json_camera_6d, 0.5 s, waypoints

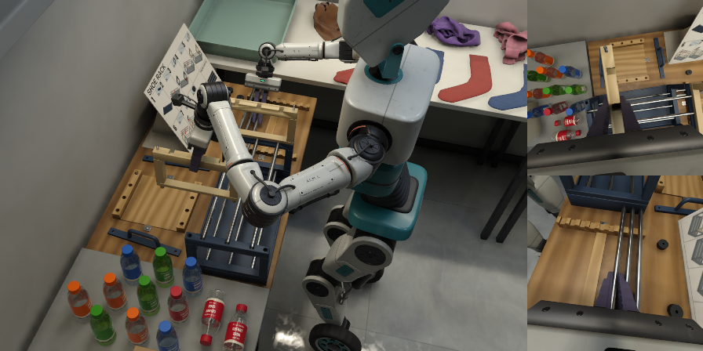R -23 -212 2093, -15 94 29, -97 -19 11, 12. L -185 -34 1508, -25 61 75, 21 -73 66, 24. Base. Camera 2174, 4 -66 -75
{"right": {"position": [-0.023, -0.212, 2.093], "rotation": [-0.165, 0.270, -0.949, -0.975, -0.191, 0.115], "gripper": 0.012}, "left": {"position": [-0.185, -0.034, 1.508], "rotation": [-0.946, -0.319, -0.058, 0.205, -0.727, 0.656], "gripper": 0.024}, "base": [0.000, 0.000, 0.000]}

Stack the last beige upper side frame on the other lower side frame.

{"right": {"position": [-0.023, -0.212, 2.093], "rotation": [-0.165, 0.272, -0.948, -0.975, -0.192, 0.115], "gripper": 0.000}, "left": {"position": [-0.084, 0.039, 1.461], "rotation": [-0.950, -0.306, -0.056, 0.196, -0.728, 0.657], "gripper": 0.000}, "base": [0.000, 0.000, 0.000]}
